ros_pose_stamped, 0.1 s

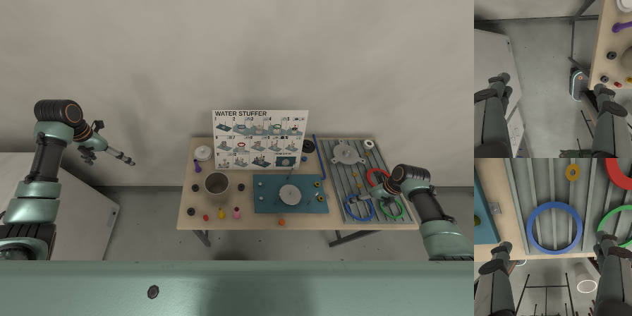R 397 -541 881, 0 0 -100, 0 -100 0, 126, tips 0 -75 146, 12 74 147, -12 74 147. L 482 457 1066, 0 0 -100, -9 -100 0, 126, tips 0 75 145, 12 -74 147, -12 -74 147. Base. Head 0 57. Camera 120 5 1654, 54 0 -84, 0 -100 0
right_pose: {position: {x: 0.3970, y: -0.5410, z: 0.8812}, orientation: {x: -1.000, y: 0.001, z: 0.001, w: 0.002}}
right_gripper: {position: 0.1261}
right_thumb: {thumb_x: 0.0000, thumb_y: -0.0749, thumb_z: 0.1456}
right_index: {index_x: 0.0115, index_y: 0.0737, index_z: 0.1467}
right_middle: {middle_x: -0.0115, middle_y: 0.0737, middle_z: 0.1467}
left_pose: {position: {x: 0.4820, y: 0.4571, z: 1.0661}, orientation: {x: 0.999, y: -0.045, z: 0.001, w: 0.002}}
left_gripper: {position: 0.1261}
left_thumb: {thumb_x: 0.0000, thumb_y: 0.0751, thumb_z: 0.1454}
left_index: {index_x: 0.0115, index_y: -0.0741, index_z: 0.1465}
left_middle: {middle_x: -0.0115, middle_y: -0.0741, middle_z: 0.1465}
base: {forward: 0.0000, left: 0.0000, turn_left: 0.000}
head: {pan: 0.001, tilt: 1.001}

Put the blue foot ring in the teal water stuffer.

right_pose: {position: {x: 0.3989, y: -0.5449, z: 0.8783}, orientation: {x: -1.000, y: 0.001, z: 0.002, w: 0.004}}
right_index: {index_x: 0.0115, index_y: 0.0736, index_z: 0.1468}
right_middle: {middle_x: -0.0115, middle_y: 0.0736, middle_z: 0.1468}
left_pose: {position: {x: 0.4844, y: 0.4528, z: 1.0675}, orientation: {x: 0.999, y: -0.045, z: 0.000, w: 0.000}}
base: {forward: 0.0010, left: -0.0013, turn_left: -0.001}
